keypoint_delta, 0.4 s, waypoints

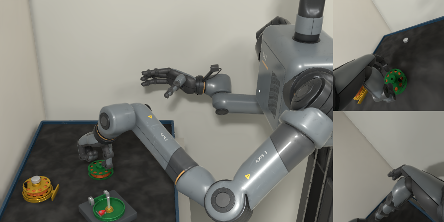R -31 617 1298, -78 6 -63, -62 -21 75, 96, tips 17 -13 122, 29 106 123, 6 107 125, -18 107 121. L -194 748 1048, 0 100 0, 77 0 -63, 20, tips 17 -21 107, 26 -72 109, 6 -44 74, -13 -41 66. Base. Camera 783, 0 48 88, 100 0 0

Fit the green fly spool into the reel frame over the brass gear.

L502517502495500502502499497t500500500i501500500m500500500r500500500 B500500500
